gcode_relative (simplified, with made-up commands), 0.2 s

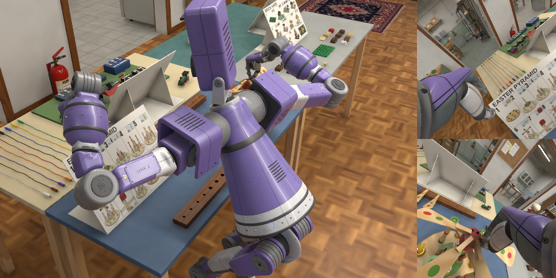R 355 -500 248, 12 -6 -99, 99 -10 12, 0, tips 15 37 124, 16 56 126, 7 45 63, -10 43 56. L 383 358 389, 0 0 -100, -100 -4 0, 24, tips 15 -19 124, 15 -75 126, 6 -43 74, -10 -40 66. Base. Camera -684 946 1167, 54 -61 -58, -74 -67 0

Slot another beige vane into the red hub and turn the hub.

T1 G91 G1 X-3.8 Y1.9 Z-0.5 A0.0 B0.1 C-9.5 S0.0
T2 G91 G1 X0.0 Y0.0 Z0.0 A0.0 B0.0 C0.0 S24.2
